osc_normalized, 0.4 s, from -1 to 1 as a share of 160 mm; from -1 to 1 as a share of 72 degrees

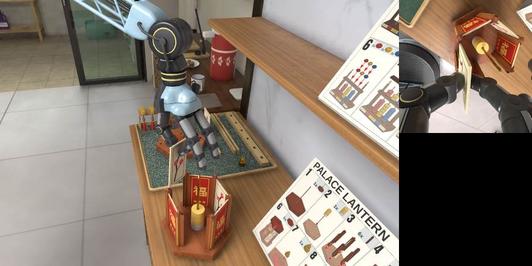R 576 -341 1064, -6 -15 -99, 18 -97 13, 0, tips 0 -11 175, 30 95 176, 0 9 177, -30 94 177. Base. Camera 174 -806 1533, 59 57 -57, 71 -70 3

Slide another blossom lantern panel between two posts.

[0.011, 0.005, -0.051, 0.000, 0.000, 0.000, 1.00, 0.000, 0.000, 0.000, 0.000, 0.000, 0.000, 0.000, 0.000, 0.000, 0.000, 0.000, 0.000, 0.000, 0.000, 0.000]
